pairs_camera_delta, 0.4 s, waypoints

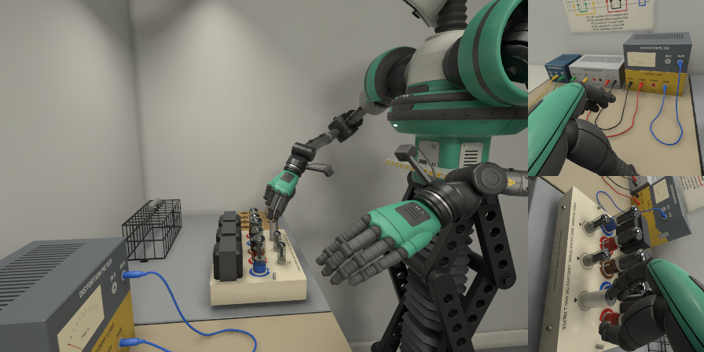R 41 120 887, -30 91 27, -41 13 -90, 35, tips 15 21 124, 22 68 124, 6 73 125, -10 40 66, -22 39 59. L 131 131 451, -52 75 41, 72 13 68, 96, tips 15 12 123, 21 -106 124, 4 -106 125, -13 -107 122, -28 -104 102. Base. Camera 411, -1 -98 -18

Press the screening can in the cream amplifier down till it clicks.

R: position x=-1 y=-27 z=+10 rotation rx=+1.7 ry=+3.9 rz=+0.0 grip=+25 thumb thumb_x=+0 thumb_y=-7 thumb_z=+0 index index_x=+5 index_y=+26 index_z=+2 middle middle_x=+0 middle_y=+8 middle_z=+0 ring ring_x=+0 ring_y=+0 ring_z=+0 little little_x=+0 little_y=+0 little_z=-1 | L: position x=-2 y=+0 z=+0 rotation rx=+0.0 ry=+0.0 rz=-0.1 | base forward=+0 left=+0 turn_left=+0.0
